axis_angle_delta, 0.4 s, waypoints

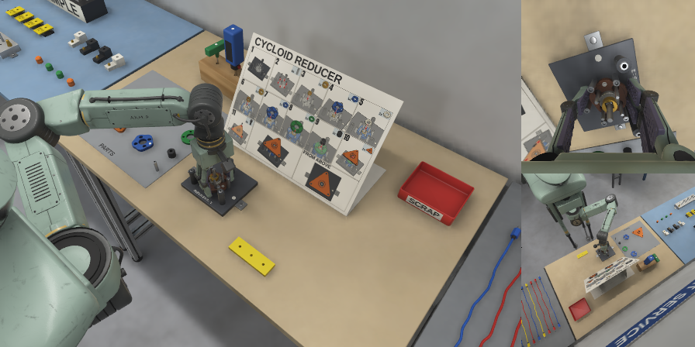R 606 71 35, 0 0 -100, -96 29 0, 58. Base. Camera 198 -431 831, 48 42 -77, 64 -76 -2

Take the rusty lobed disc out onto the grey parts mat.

position: 0.0 0.0 0.4; gripper: 4.8
base: 0.0 0.0 0.0
